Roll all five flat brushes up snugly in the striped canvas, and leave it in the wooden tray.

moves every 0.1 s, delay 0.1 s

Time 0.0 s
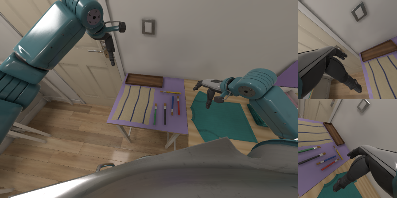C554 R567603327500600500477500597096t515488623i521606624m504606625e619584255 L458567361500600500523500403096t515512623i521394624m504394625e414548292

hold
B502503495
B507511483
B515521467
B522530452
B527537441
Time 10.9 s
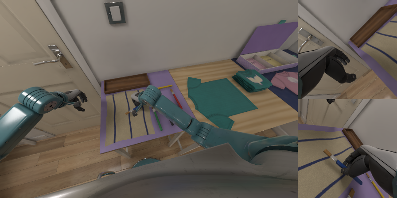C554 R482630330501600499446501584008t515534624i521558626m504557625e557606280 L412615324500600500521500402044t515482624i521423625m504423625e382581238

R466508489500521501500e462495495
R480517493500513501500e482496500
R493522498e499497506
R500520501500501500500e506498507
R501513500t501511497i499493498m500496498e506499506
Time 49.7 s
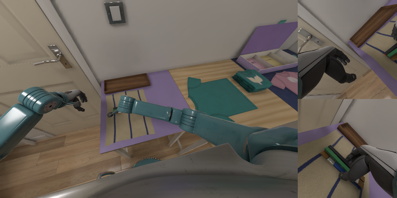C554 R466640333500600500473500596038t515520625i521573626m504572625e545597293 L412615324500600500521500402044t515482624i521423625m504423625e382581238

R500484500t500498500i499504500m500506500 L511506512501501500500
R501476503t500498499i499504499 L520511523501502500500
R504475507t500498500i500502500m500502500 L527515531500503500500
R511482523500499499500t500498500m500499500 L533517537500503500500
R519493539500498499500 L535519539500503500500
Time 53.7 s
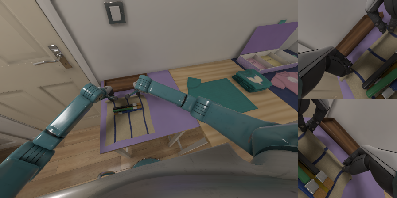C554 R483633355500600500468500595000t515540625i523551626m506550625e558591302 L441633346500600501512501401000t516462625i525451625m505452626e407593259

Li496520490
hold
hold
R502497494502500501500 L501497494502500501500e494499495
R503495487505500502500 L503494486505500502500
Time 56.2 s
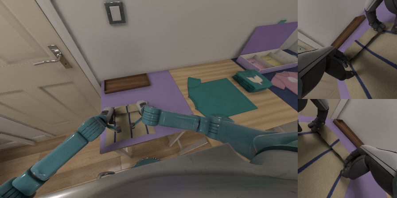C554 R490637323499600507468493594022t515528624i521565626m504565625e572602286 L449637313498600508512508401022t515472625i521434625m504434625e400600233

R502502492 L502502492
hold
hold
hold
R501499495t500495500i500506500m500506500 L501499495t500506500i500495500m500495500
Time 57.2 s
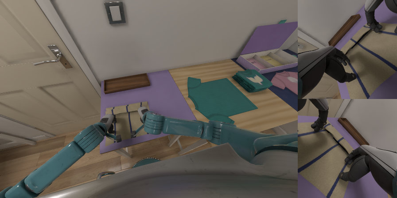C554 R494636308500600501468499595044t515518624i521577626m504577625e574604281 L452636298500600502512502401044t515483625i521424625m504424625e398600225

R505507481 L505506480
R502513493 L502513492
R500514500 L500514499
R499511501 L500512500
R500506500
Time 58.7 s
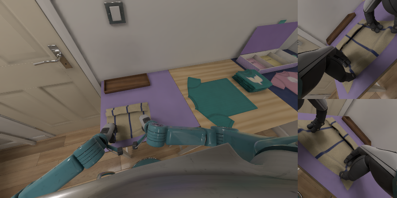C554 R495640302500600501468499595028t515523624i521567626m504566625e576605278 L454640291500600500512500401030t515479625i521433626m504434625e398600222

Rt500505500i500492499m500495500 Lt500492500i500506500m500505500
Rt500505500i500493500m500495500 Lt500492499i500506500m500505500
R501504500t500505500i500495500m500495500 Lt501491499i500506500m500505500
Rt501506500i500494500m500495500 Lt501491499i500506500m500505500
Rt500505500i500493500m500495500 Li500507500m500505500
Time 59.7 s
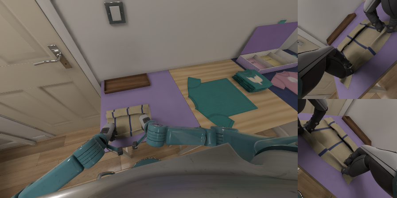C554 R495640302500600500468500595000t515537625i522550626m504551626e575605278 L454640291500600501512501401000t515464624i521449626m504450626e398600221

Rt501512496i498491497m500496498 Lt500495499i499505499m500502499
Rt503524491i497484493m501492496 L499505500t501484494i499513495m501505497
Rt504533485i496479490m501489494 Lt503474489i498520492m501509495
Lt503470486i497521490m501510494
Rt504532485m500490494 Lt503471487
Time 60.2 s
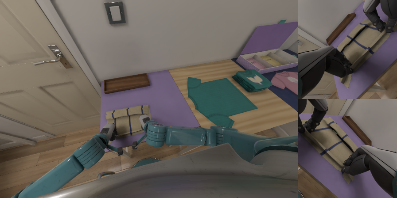C554 R495640302500600500468500595000t515538625i522549625m505548626e575605278 L454640291500600501512501401000t515462624i521450626m504452625e398600222

R500502502 L498502501
R500499503 L498498503i497520490
R499493506 L498492506t503471487m502510495
R499485508 L498485508
R499483508 L498483507
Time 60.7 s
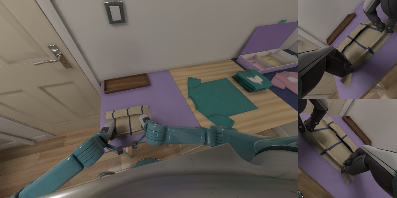C554 R495638303500600500468501595000t515538625i522548625m507548626e574605279 L454638292500600500512500401000t515462624i521450626m503453625e399600223

R499486507 L498486506
R500491504 L498491504
R500496501
hold
hold
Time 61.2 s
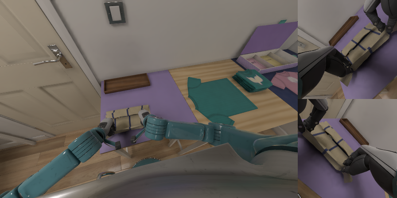C554 R494633305500600500468500595000t515538625i522548625m507548626e573604281 L453633294500600501512500401000t515461624i521450626m502454625e399600226

hold
R499496507499500500500 L498496507499500500500
R497492514498500500500 L496491514498500500500
R495487523497500499500e491491518 L494486524497500499500
R494484529496500499500 L493483530495500499500
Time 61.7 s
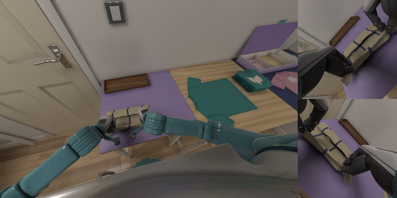C554 R493630310501600497468503595000t515538625i522548625m507548626e571603285 L452629299501600498512498401000t515461624i521450626m502454625e399600231

R493484534494500499500 L492483534494500499500
R493487536493500498500 L492485536494500499500e503491536
R492492537493500498500 L491491537494500498500
R492497536493500499500 L490497537493500498500
R493505534494500499500 L491505536494500498500
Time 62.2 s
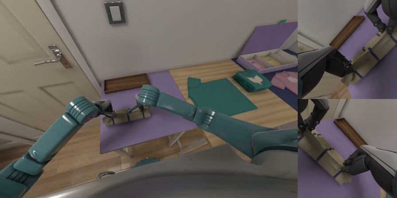C554 R489624327503599485468515594000t515538625i522548625m507548626e563597295 L448624317503599487512486402000t515461624i521450626m502454625e402596248

R494510531495500499500 L492510533495500499500
R495515527497500499500 L493515528496500499500
R495517524 L494518524
R496518520501500500500 L495519520501500500500
R497516516503500501500 L495518517504500501500
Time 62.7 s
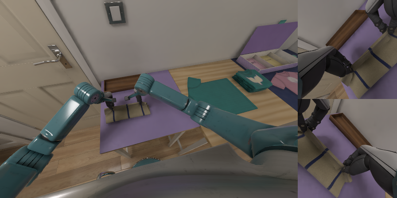C554 R486631340505598481469520593000t515538625i522548625m507548626e558594298 L445631331505598481511480403000t515461624i521450626m502454625e406594256

R497515513506500502500 L496516514506500502500
R498514512507500502500 L497515512507500502500
R499512510507500502500 L497513510508500502500
R499511508507500501500t503531486 L498512508507500502500m503508495
R499508505t502522490i497489495m498495496 L498508505505500501500t502480492i498513494m502503497
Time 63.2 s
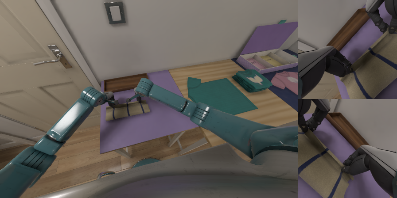C554 R485637346502599490468510594000t515538625i522548625m507548626e558595297 L444637337502600491512491401000t515461624i521450626m502454625e408596255

R500504502503500501500t501504497i499506500m498507499 L499504502t501497498i500496500m501490500
R500502503506500502500t500492499i500514500m499513500 L498503502506500501500t500509500i500487500m501487500
R500503505511500502500t501489500i500516501m499512500 L498503505511500503500t500513501i501487500m501486501
R498503508513500503500t500487501i500515500m499514501e507503496 L499503508513501503500t500514501i501486499m501487500
R497502511512500503500t500494500i500506500m499508500 L498502512512501503500t500506501i500494500m501493501
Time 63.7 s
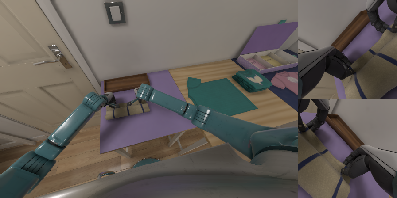C554 R485639349499600505468495595018t515530624i521565626m505561625e560597295 L443639341499600506511506401019t515471624i521436626m504438625e407598251

R496501518507500502500m500504500 L496502517508500502500t500501500m500497500
R495501521t500501500 L496501521i500501500
R495501521i500499500 L495501521
R496501516 L496501517t500499500
R498501509 L498501509
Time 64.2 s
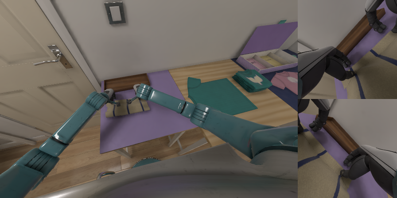C554 R482639359498599511468489594022t515528624i521566625m504566625e557595297 L440639350497599512511513401022t515472624i521435625m504435625e410597255

hold
R500501501 L500501501
hold
hold
hold
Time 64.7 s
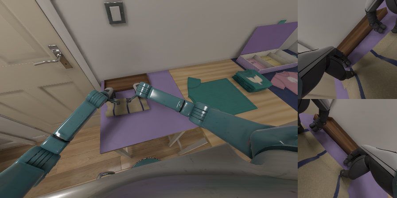C554 R482639360498599511468489594022t515528624i521565625m504565625e557595298 L440639351497599512511513401022t515472624i521435625m504435625e410597256

hold
hold
R501494496 L501495496
R503487491t500497500i500503500m500503500 L501487491t500503500i500497500m500497500
R507480484498501500500t500491500i500509500m500509500 L501480483498499499500t500509500i500492500m500491500e488497494
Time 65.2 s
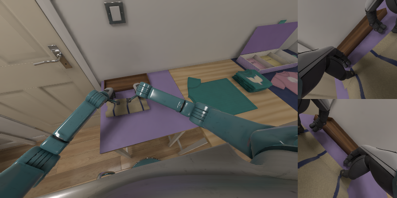C554 R483637358498599511468489594023t515528624i521566625m504566625e558595297 L441637349497599513511513401022t515472624i521434625m504434625e409597255

R511478476496503499500t500487500i500512500m500513500 L500478474495498499500t500513500i500487500m500487500
R518485470492506498500i500510500 L497485466491496498500i500490500
R522495467488508498500e512504494 L494495462488495497500
R521506471488508498500e511505493 L494506467488496497500
R516513479491506498500 L496514477491497498500
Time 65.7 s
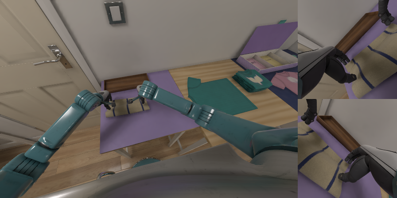C554 R492632343500600497478503597048t515516624i521578625m504579625e564597295 L439632333501600498517498402048t515484624i521422625m504422625e403596249

R509518488495503498500 L497518488
R503518496 L499518496
R500516499 L500515499
R499512500 L500511500
R500507501 L500507500
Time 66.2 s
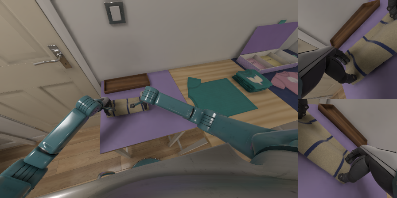C554 R494639340502600493480507598048t515515624i521578625m504579625e565599292 L438639329501600494519494402048t515485624i521422625m504421625e403598246

hold
hold
Rt500503500i500498500m500498500 Lt500496500i500502500m500502500
Rt500506500i500496500m500496500 Lt500494500i500504500m500504500
Rm500496500
Rt500505500i500495500m500496500 Lt500495500i500504501m500504501
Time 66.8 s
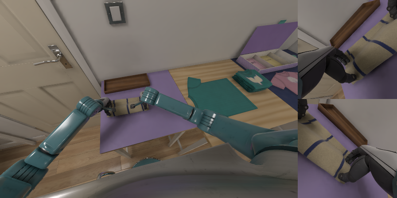C554 R494640341501600494481506598042t515518624i521576625m504576625e565599292 L438640330501600495519495402042t515481625i521424625m504424625e404598246

Rt500504500m500496500 Lt500496500i500504501m500504501
Rt500504500i500496500m500496500 Lt500496500i500504500m500504500
Rt500504500i500496500m500496500 Lt500496500i500506500m500506500
Rt500504500i500496500m500496500 Lt500496500i500507500m500506500
Rt500504500i500496500m500496500 Lt500495500m500505500
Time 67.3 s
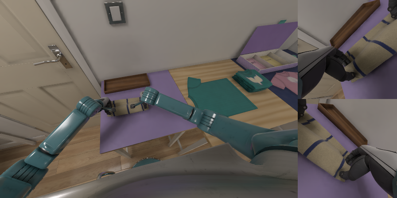C554 R494640341501600494481506598032t515524624i521571625m505571625e565599292 L438640330501600495519495402032t515476625i521429625m504430625e404598246

Rt500504500i500496500m500496500 Lt500495500i500506500m500505500
Rt500504500m500496501 Lt500495500i500507500m500505500
Rt500505500i500497501m500496501 Lt500495500i500506500m500505500
Ri500497500m500496500 Lt500495500i500506500m500505500
Rt499505500i500496500m500495500 Lt500495500i500506500m500506500
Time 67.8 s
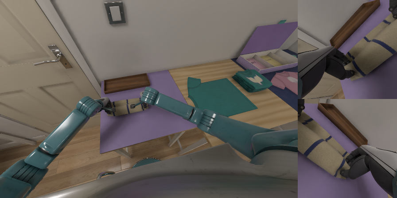C554 R494640341501600494481507598020t516530625i521566625m505564626e565599292 L438640330501600495519495402015t516469625i521439626m504439625e404598246

Rt499505500i500495500m500495500 Lt500495500i500506500m500505500
Rt500505500m500495500 Lt499495500i500506500m500506500
Rt500505500i500496500m500495500 Lt499494500i500507500m500506500
Rt500506500i500495500m500495500 Lt500494500i500507499m500506500
Rt500506500i500495500m500495500 Lt500492499i500507498m500506499
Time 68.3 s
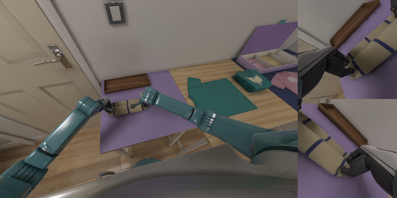C554 R494640340501600493481507598008t515535625i521560625m505557626e565599292 L438640330501600495519494402002t515464625i521447626m504446626e404598246

Rt500507499i500495500m500494500 Lt500496499m500507499
Rt500509499i500494500m500494500 Lt501484494i499510496m500505497
Rt500504499i500494500m500494499 Lt502473489i498516493m501508495
Ri500492499m500498499 Lt504464484i497521490m501510494
Rt500510497i499493498m500496498
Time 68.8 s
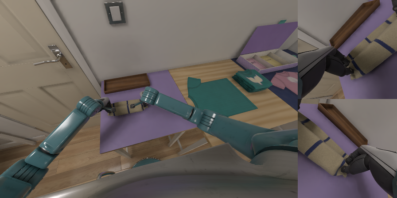C554 R494640341501600493481507598002t516537626i521555627m504552627e565599292 L439640330501600494519494402000t515463625i525450625m504450625e404598246

Rt501522492i499487494m500492496 Li494519491
Rt502532486i498482491m500489494 Lt504467485i496521490m502509495
Rt503534484i498480490m501488494
hold
R501501500m501489494 L499501500
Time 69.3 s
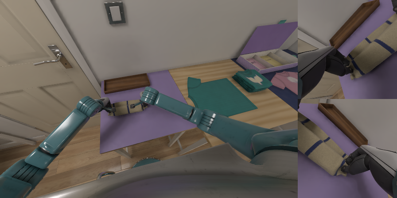C554 R494640340501600493481507598000t517539625i522554626m504551626e565599292 L439640330501600494519494402000t515462625i522449626m504450625e404598246

R501496500501500500500 L499496500501500501500
R501489500503500501500 L499489500503500501500
R500481501505500501500 L499481500505500501500
R500477501506500501500t502532485 L500477501505500501500
R500478501506500501500 L500479501505500501500
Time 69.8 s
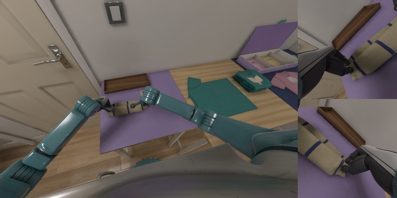C554 R494634341500600498480502598000t517540625i522554626m503548625e566599292 L438634330500600499519499402000t515461625i522449626m505449625e402597246

R500483501504500501500 L500483501504499501500
R500490501 L500490500
R500496501501500500500 L500496501501500500500
hold
hold
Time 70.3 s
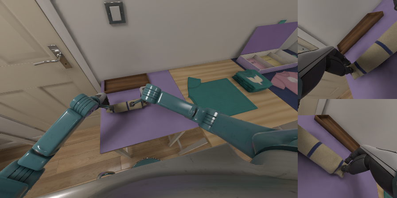C554 R494628341499600503481497598000t517540625i522554626m503548625e567598292 L438628330499600504519504402000t515461625i522449626m505449625e402597246

hold
hold
hold
hold
hold
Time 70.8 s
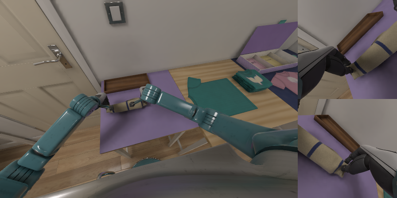C554 R494628341499600503481497598000t517540625i522555626m503548625e567598292 L438628330499600504519504402000t515461625i522449626m505449625e402597246

hold
hold
hold
R499493502503500500500 L499493502503500501500
R499484505506500501500 L499485505506500501500e495496501
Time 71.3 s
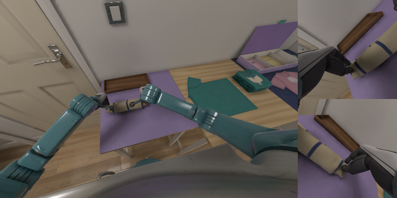C554 R494628341499600503481496598000t517540625i522555626m503548625e567598292 L438628330499600504519504402000t515461625i522449626m505449625e402597246

R498475508510500502500e502494507 L498475508510500502500
R498470512512500503500e503493509 L498470512512500502500
R498473521512500503500e501492510 L498473520512500502500
R498480530510499502500 L498480528510499502500
R498493538506498501500 L498492536506498502500
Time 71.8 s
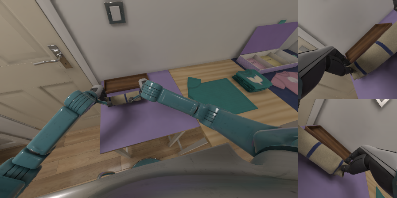C554 R492615351495597523481476595000t517540625i522555626m503548625e567594297 L437615340495597523519524405000t515461625i522449626m505449625e401595249

R498503542 L498503540503498501500
R497509544501498500500 L499509543501498500500
R497510544500498500500 L498510543500498500500
R497509543500498501500e490486513 L498510542500498500500
R496508542500498501500 L496509540
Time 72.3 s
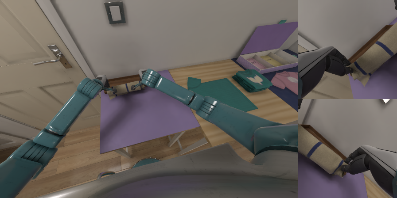C554 R491618373494597524478475594000t517540625i522555626m503548625e563589303 L436618361494597525523526406000t515461625i522449626m505449625e410592263

R495508539 L494507537501499500500
R493507537 L493506535
R492506535 L492506534
R491505534 L491505533
R491507531 L492507529
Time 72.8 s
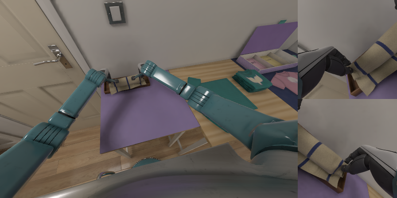C554 R488621392494597524477475594000t517540625i522555626m503548625e551581309 L433622380493597525523526406000t515461625i522449626m505449625e419585275

R492509527 L493510524
R495513519 L495514517
R497516512 L497516511
R498518507 L499517506
R499517503 L500516501
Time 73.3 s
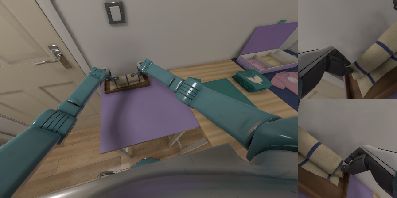C554 R485628402494597524477475594000t517541625i522555626m503548624e538574311 L431629388493597525523526406000t515461625i522449626m505449625e426579282

R501513496 L501511494
R503508489 L503508488
R505506484 L504506485e488514487
R504505484 L504505485499500500500
R504507486498500499500 L503506486497500499500
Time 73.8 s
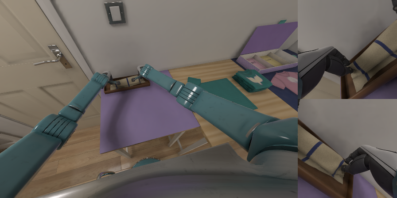C554 R487633397494597525477474594000t517541625i522555626m503548625e544580308 L432633383493597525523526406000t515461625i522449626m505449625e423584277

R503507488496500499500 L503507488496500498500
R502508490494500498500 L502507491495500498500
R502506493494500498500 L502507493494500499500
R501504496496499499500 L501505496
hold
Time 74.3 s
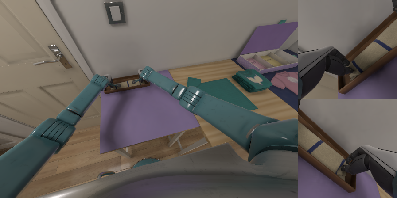C554 R488636392496598517476483595000t517541625i522555626m503548624e545582307 L433636378495598518524518405000t515461625i522449626m505449625e422585276

R501501500499500500500
R500500500
hold
hold
hold
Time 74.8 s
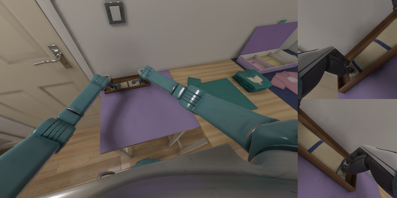C554 R488636392496599516476483596000t517541625i522555626m503548624e545581308 L433636378495598518524518405000t515461625i522449626m505449625e422585276

hold
hold
hold
R500500502 L499500501
R500501504t501526489i498482492m502495497 L498500503t503473488i497518492m500508495
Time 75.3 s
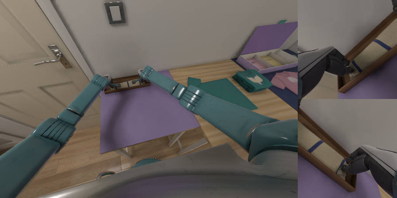C554 R488636392496599516476483596000t517541625i522555626m503548624e545581308 L433636378495598517524518405000t515461625i522449626m505449625e422585276

R499500504t499510495i499493496m501503499 L498500504t502488495i498505497m500499498
R499499503t498502499i499497499m501505501 L499499504t501496499i499500499m499498500
R499493502t498493499i498504499m500510500 L500493503t500504499i499490500m500492500
R500487501t498486500i499510499m501515501e506496504 L500486501t501512499i499483500m500486500
R500480501t498480499i499518499m501517499e509495505 L500480500t501519499i499482498m500480499
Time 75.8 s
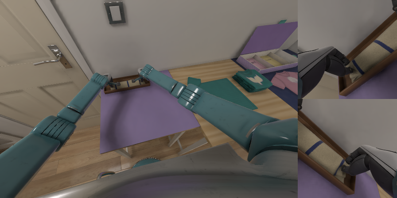C554 R487633393496599516476483596008t516535624i521558625m504558625e544580309 L433633380495598518524518405008t515464624i521440626m504442625e423584277

R500477500t499487500i500513500m500513500e509496505 L500477499t500513500i500488499m500488500
R502476497t500495500i500505500m500506500e511498503 L499476497t500506500i500497499m500495500
R506477494m499501501e516500502 L498477493i501501501m500501501
R516479486 L494479480t500499500
R525482476m500499500 L490482467
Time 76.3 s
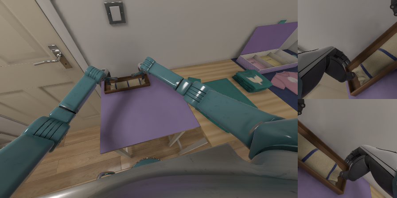C554 R490622391496599516476483596031t515524624i521570625m504570625e553580310 L432622376495598518524518405031t515476624i521430625m504430625e416584274

R532482469 L486483457
R535482465 L486483453
R536484465 L486484452e466506466
R534485467 L486485455
R526489475e533500491 L489489465
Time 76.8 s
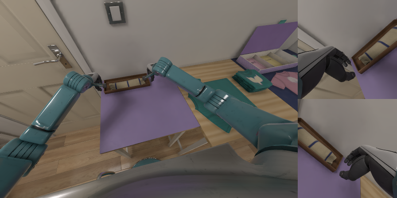C554 R507613374496598517476483595030t515524624i521569625m504570625e576585304 L424613353495598518524519405030t515476624i522431626m504431626e400589258

R517492483e521497494 L493492477
R508497492 L497497489
L498499496
hold
hold
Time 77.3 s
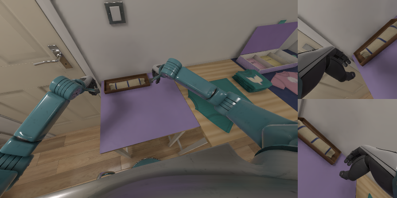C554 R512611369496599516476483596030t515524624i521569625m504570625e582585302 L422611347495598518524518405030t515476624i522431626m504431626e396589253

hold
hold
hold
hold
hold
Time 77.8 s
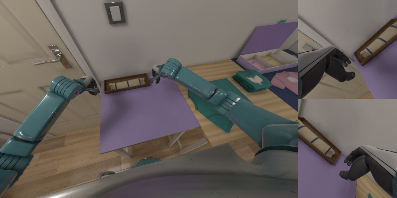C554 R512611369496599516476483596030t515524624i521569625m504570625e582585302 L422611347495598518524518405030t515476624i522431626m504431626e396589253

hold
hold
hold
hold
hold
